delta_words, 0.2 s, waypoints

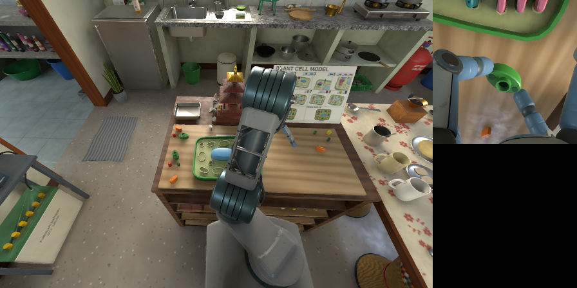R 247 635 519, 11 99 -6, 55 -1 83, 44, tips 0 -33 157, 112 0 148, 0 30 157, -113 0 147. Base. Camera 742, 0 80 60, 100 0 0

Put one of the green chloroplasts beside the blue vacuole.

R left 66 near 13 tipnear 1 ccw 4 close 15t500503499i500500500m500496499r500500500 B500500500
